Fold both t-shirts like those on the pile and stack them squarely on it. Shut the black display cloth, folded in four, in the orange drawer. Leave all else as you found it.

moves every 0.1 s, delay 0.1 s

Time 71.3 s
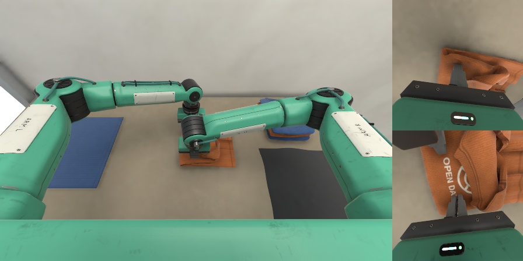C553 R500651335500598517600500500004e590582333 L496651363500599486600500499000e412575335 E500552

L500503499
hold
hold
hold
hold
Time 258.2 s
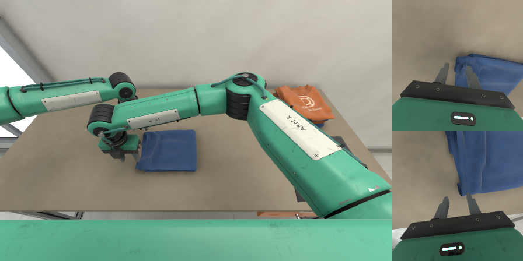C553 R440639324500600499600500500044e532571333 L441639362500600500600500499043e367565309 E500552

R504498499501505501500 L504497499500500501500
R505497500501507501500 L505497499
R506497499500509502500 L506497499499500502500
R507496499500511503500 L506496499
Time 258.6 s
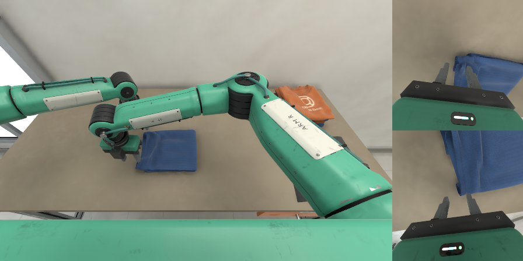C553 R441638324499600500600501493044e533570334 L442638362499600500600501499043e367565310 E500552

R509496499500513503500 L508496499499499503500
R510496500500515503500 L510496499499499503500
R511496499500517503500 L511495499499500503500
R511496499500517503500 L511495499499500503500
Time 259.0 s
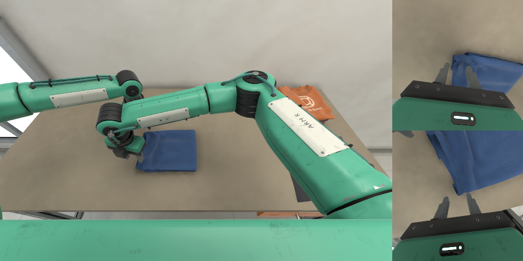C553 R444637324495600501597505474044e539570335 L445637362496600498600504500043e371564313 E500552

R511495499500517504500 L512495499499500503500
R512495500500517504503 L512496499499500503503
R513496499500517504500 L512496499499500503500
R513497499500517503500 L512496499499500503500
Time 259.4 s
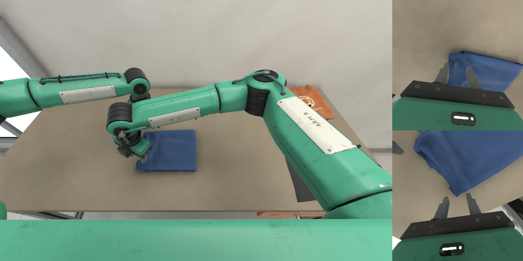C553 R449635324490599503587510451047e545571337 L449635362492600496600508500044e375564317 E500552

R513497499500517503500 L513496499499500503500
R513497500500517503500 L513496499499500503500
R513497500501517503500 L513497499499500504500
R514497499500517504500 L513497499499500504500
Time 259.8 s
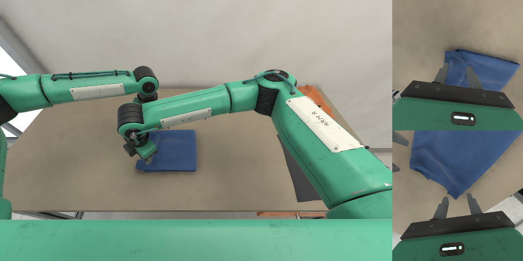C553 R454634324486599506571514431047e552571338 L454634362487599495599513500046e381563321 E500552

R514498499500517504500 L513498499499500503500e517495511
R514498500499517504500 L514498499499500503500e516497510
R514499500498517505500 L515498499499499504500e519500511
R515499499497518507500e525512499 L515499499499499504500e521501510
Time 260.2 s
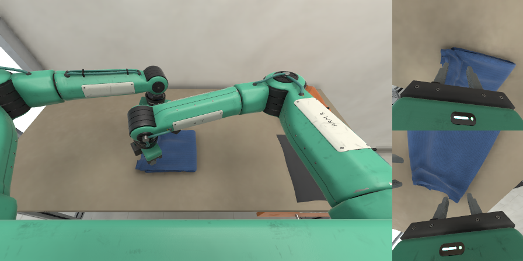C553 R459634324483598510551517416047e559573338 L459634362483598493598517500046e387562325 E500552

R516498499497518507500e526514498 L516498499499500504500
R517499499496518507500 L517498499499500505500
R517498500496517507500 L517497499499500505500
R518499500496518507500 L518498499499499505500
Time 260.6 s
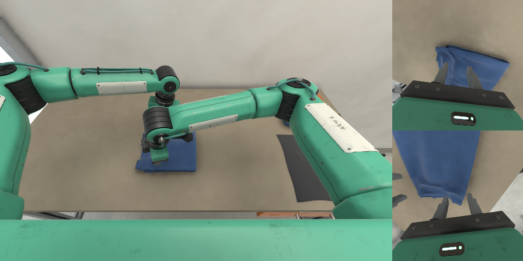C553 R465634324476596511526517405047e569578337 L465634362477597491597524500046e395562329 E500552

R518498499497518507500 L518498499499499505500
R518498499497517507500 L518498499499500504500
R517499499496517507500 L517498499498500504500
R517499500496518507500 L518499499498500504500
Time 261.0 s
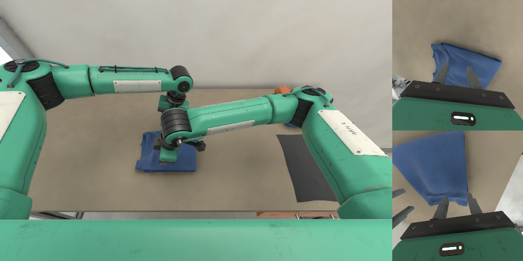C553 R473633325469594513499513401047e580583335 L473633362470595489595530500046e404562333 E500552

R517499500496518508500 L518499499499499505500
R517499501497518507500 L517498499499499505500
R517499500497518507500 L516498498499500505500
R515498500497517507500 L515499499499500504500e524498505
